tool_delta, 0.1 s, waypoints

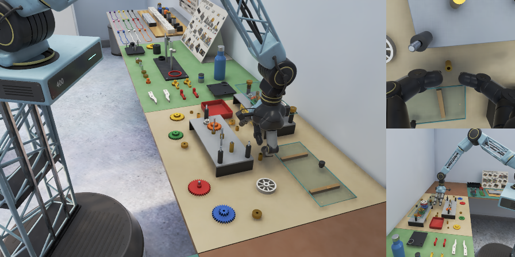R 224 617 838, -2 100 6, -18 -6 98, 23, tips 0 -24 157, 30 124 157, 0 22 160, -30 125 157. Base. Camera 666, 0 54 84, 100 0 0

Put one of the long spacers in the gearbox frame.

R501499507500499501501t500501500i500500500m500499500r500499501 B501500500
